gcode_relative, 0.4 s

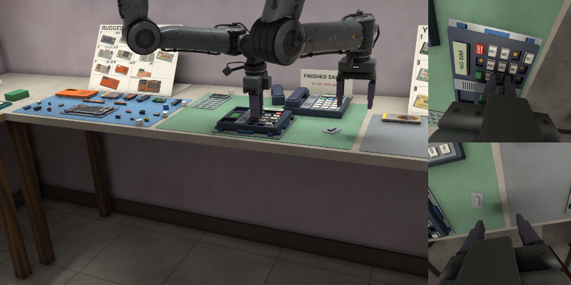R 272 -310 101, 0 0 -100, 0 -100 0, 71. L 270 -17 48, 0 0 -100, -100 -1 0, 19. Base. Camera -986 -480 494, 83 41 -38, 42 -91 -6

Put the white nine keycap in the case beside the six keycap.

T2 G91 G1 X2.2 Y44.0 Z7.8 A0.0 B0.2 C12.8 S25.9
